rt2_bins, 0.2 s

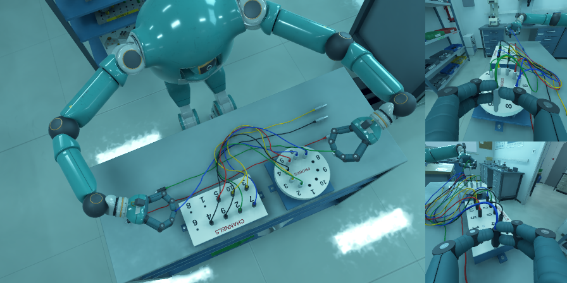R 644 -268 133, 39 85 -35, 92 -36 14, 5, tips 0 -12 130, 12 8 130, -12 11 131. L 668 248 165, 16 -91 -39, -99 -13 -10, 4, tips 0 12 130, 12 -7 130, -12 -11 132. Base. Camera 863 -158 1121, -37 8 -93, 37 93 -7

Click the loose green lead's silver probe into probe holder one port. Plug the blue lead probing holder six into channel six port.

0 149 135 126 157 125 124 255 128 128 128 128 128 128 128 128 128 148 101 127 99 128 127 255 128 127 127 128 129 127 128 128 128 128 128 128
